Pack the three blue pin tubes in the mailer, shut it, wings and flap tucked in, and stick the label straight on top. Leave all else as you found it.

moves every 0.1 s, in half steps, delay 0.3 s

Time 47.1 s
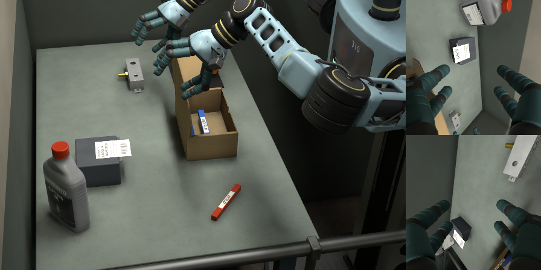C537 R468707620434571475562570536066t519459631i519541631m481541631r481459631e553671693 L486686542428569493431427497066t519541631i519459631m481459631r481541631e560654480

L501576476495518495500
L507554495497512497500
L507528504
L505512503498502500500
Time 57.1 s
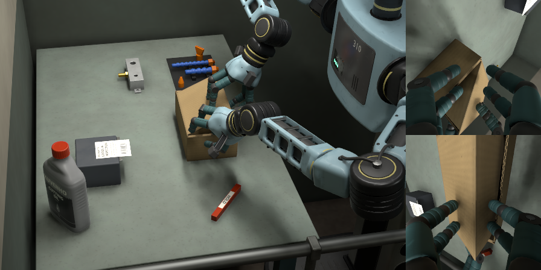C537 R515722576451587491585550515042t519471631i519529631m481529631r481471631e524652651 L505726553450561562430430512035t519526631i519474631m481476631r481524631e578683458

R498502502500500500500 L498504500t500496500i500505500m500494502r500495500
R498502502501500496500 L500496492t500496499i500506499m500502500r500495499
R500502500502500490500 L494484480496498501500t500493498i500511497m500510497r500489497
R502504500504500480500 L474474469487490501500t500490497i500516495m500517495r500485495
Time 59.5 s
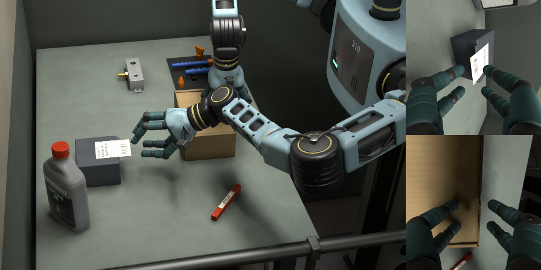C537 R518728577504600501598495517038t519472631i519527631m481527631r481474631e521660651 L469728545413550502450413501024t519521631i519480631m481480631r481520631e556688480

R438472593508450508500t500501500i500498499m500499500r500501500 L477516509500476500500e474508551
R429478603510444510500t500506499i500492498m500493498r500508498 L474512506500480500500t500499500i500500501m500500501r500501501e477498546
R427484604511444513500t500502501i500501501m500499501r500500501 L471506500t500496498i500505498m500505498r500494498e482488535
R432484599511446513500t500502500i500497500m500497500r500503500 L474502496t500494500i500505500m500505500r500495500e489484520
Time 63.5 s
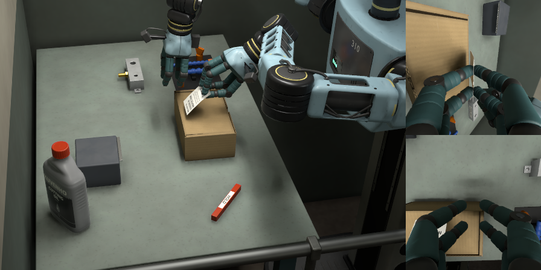C537 R484717598486599497483500599017t519483631i519517631m481517631r481483631e527662666 L506714581424564487437423490000t519506630i519494630m481494630r481506630e544671512

hold
hold
L504498499
Li500509496r500486492
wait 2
L504510499e500498500
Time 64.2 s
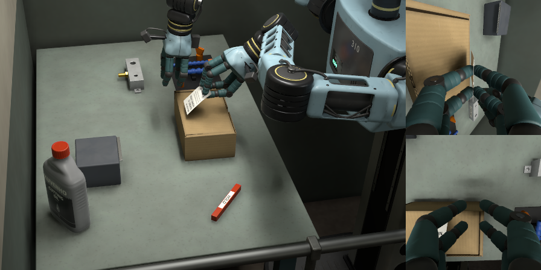C537 R484718597486599497483500599017t519483631i519517631m481517631r481483631e527662666 L506714581424564487437423489000t519506630i519494630m481494630r481506630e544672512

R503498497 L508522500500502500500e500496500
R507502485500500498500 L516532502e501490506
R513504468501500496500 L524534503e500496510
R522508448502500492500 L524536501e499504512
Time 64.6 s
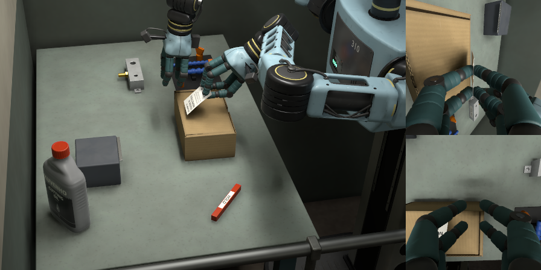C537 R484717597486599497483500599017t519483631i519517631m481517631r481483631e527662666 L507715581424564487437423489000t519506630i519494630m481494630r481505630e544671513

R528510432502500490500 L522536501
R531514425501500488500 L515532499
R533516428501500488500 L510526500
R537520447
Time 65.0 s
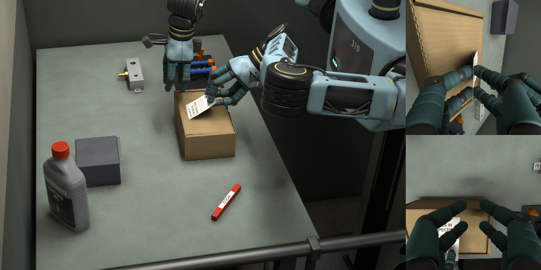C537 R486719591490599498483500599017t519483631i519517631m481517631r481483631e525662662 L510722582424564487437423490000t519506630i519494630m481494630r481505630e544671514

R540524470501502496500
R536526488 L504500499
R529528498 Lt500494497i500507497m500508497r500490495
R518526502 L500496500t500498499i500502499m500503499r500497498
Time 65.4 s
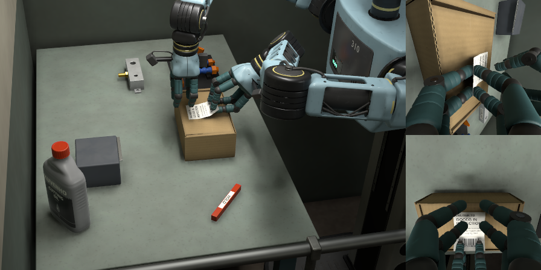C537 R492722580496600499483500599017t519483631i519517631m481517631r481483631e521662652 L511726582424564487437423490000t519506630i519494630m481494630r481505630e544673515

R510522500 L496492499t500501500i500499500m500499500r500501500
L496492499t500503500i500497500m500497500r500503500
R502510498 L497492497t500505500i500495500m500495500r500505500
L498494498t500508500i500492500m500492500r500508500
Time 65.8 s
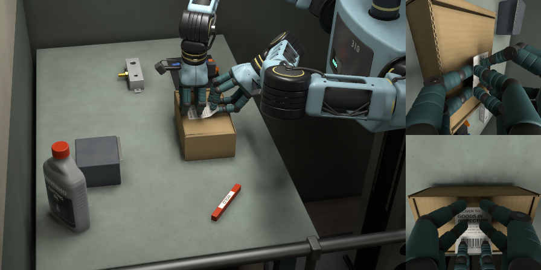C537 R497727579496600499484500599017t519483631i519517631m481517631r481484631e521664652 L511726582424564487437423490000t519506630i519493630m481494630r481506630e544673515

Lm500493499
Lm500494500r500505501
Li500498501m500496500
Lm500496500
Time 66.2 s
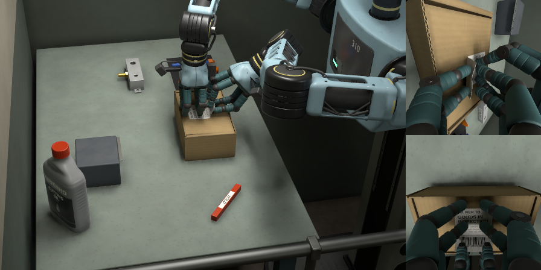C537 R497727579497600500484500599017t519483631i519517631m481517631r481484631e521664652 L510725582424564487437423490009t519513631i519487630m481485631r481512630e544672515

L504498499
Rm500499501r500499501 L510496500m500498500
L514492501m500502501
L520488502m500504501
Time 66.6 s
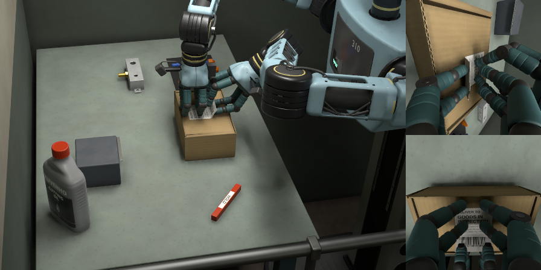C537 R497727579497600500484500599017t519483631i519516631m481517631r481484631e521664652 L510725582424564487437423490015t519516631i519484631m481482631r481515631e544672515

L524486501
L526486502m500502500
L522488503e502486511
Rr500498501 L514492501e502482509
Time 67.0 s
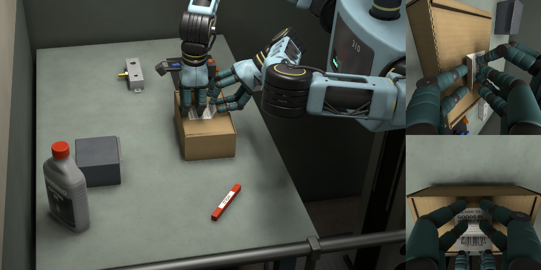C537 R497727579497600500484500599017t519483631i519517631m481517631r481484631e521664652 L512724582424564487437423490015t519516631i519484631m481482631r481515631e544672515

hold
hold
Rm500499500
hold
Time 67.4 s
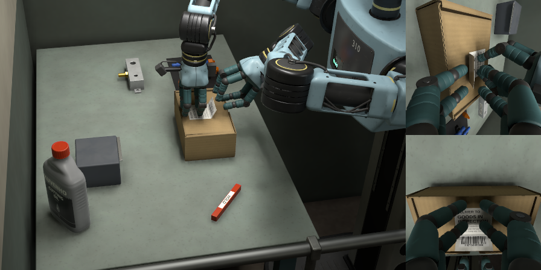C537 R497727579497600500484500599017t519483631i519517631m481517631r481484631e521664652 L516722583424564487437423490015t519516631i519484631m481484631r481515631e544670516

R502506500 L502498498
R502498500 L509496496500508498500
R506490499e503490503 L516490491499516494500
R516484502e505486505 L531482482499532487500
R528482502r500500499 L547474474500544482500t500506501i500494500m500494500r500507500
R538488505m500501500r500501499 L564460463501550480500t500518501i500482500m500482500r500518500
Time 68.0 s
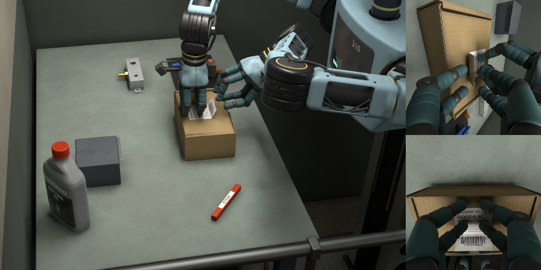C537 R497727579497600499484500599017t519483631i519517631m481516631r481483631e521664652 L517721583424564488436424491015t519516631i519484631m481484631r481515631e545669516

R540498505500500500500 L570450452500548482500t500522501i500478500m500478500r500522500
R536506504 L561452457499536485500t500517500
R530514505 L544464467498524489500i500490499
R520518504 L525480481
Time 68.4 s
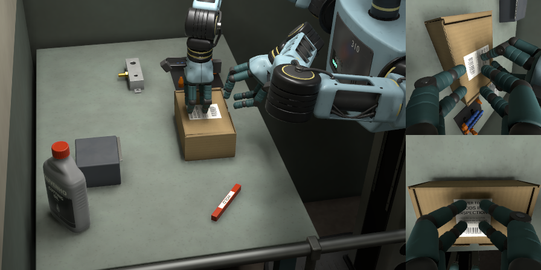C537 R501725580496600499484500599017t519483631i519517631m481516631r481483631e522662654 L524717579430572506429430507025t519521631i519479632m481480632r481520631e547666502

R510518502
R504512501
R502506498
R502494498
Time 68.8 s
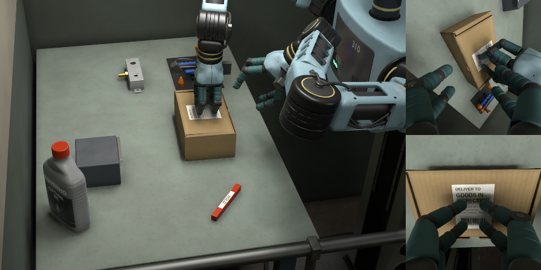C537 R506727581496600499484500599017t519483631i519517631m481517631r481483631e522663656 L533710573438576517426435520059t519538632i519462631m481463631r481537631e552664489

R498484500
R484484496
R472492496
R477508495
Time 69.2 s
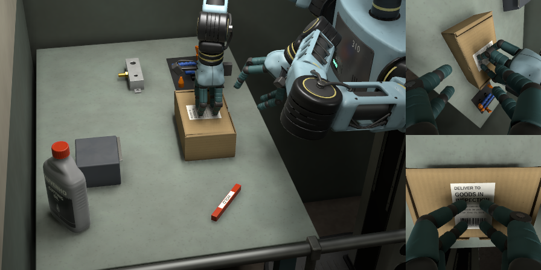C537 R506727581496600500484500599017t519483631i519517631m481517631r481483631e522663656 L533710573438577517426436521060t519538631i519462631m481462631r481538631e552664489

R486518497
R498516500
R502506500
R502492500
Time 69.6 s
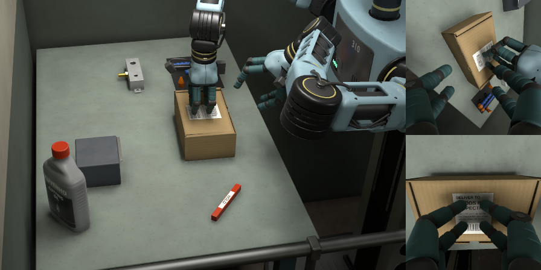C537 R502727580497600499484500599018t519483631i519517631m481517631r481483631e522663655 L533710573438577517426436520060t519538631i519462631m481462631r481538631e552664489

R501476504t500493500i500507500m500507500r500493500
R497452524t500484500i500518500m500518500r500483500
R491434547i500516500m500516500r500484500
R484420568t500490500r500489500e531476554
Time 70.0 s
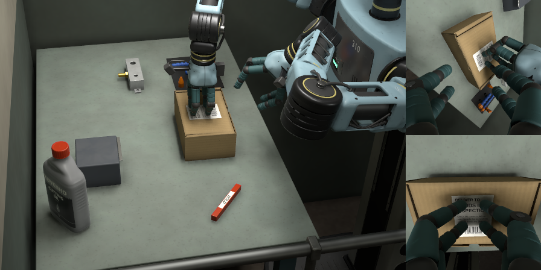C537 R502727580497600499484500599017t519483631i519517631m481517631r481483631e521664654 L533710573438577517426436520060t519538631i519462631m481462631r481538631e552664489

R480418578e535476555 L504500501
R483430566
R487450546
R494472525
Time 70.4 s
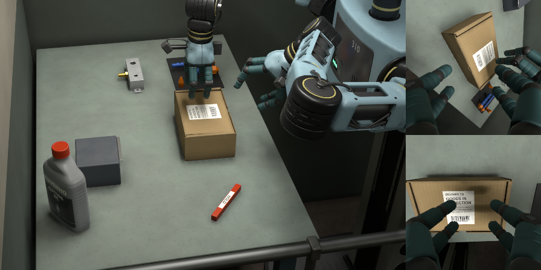C537 R500715589496600499484501599048t519468631i519532631m481532631r481468631e525661661 L533710573438577517426436520060t519538631i519462631m481462631r481538631e552664489

hold
hold
hold
hold
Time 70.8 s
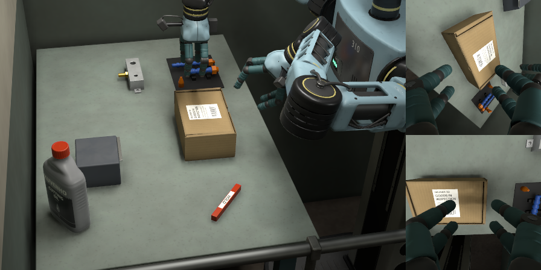C537 R497707597496600499484501599050t519467631i519533631m481533631r481467631e529658667 L533710573438577517426436520060t519538631i519462631m481462631r481538631e552664489

hold
hold
hold
hold
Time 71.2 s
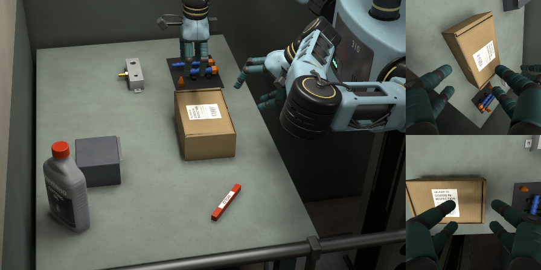C537 R497707597496600499484500599050t519467631i519533631m481533631r481467631e529658668 L533710573438577517426436520060t519538631i519462631m481462631r481538631e552664489

hold
hold
hold
hold
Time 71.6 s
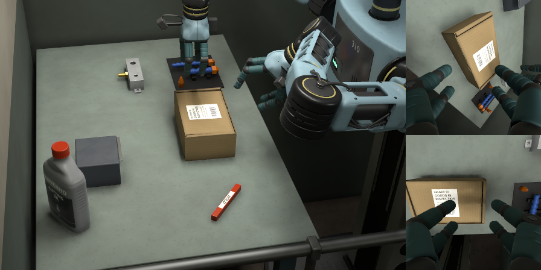C537 R497707597496600499484500599050t519467631i519533631m481533631r481467631e529658668 L533710573438577517426436520060t519538631i519462631m481462631r481538631e552664489

done
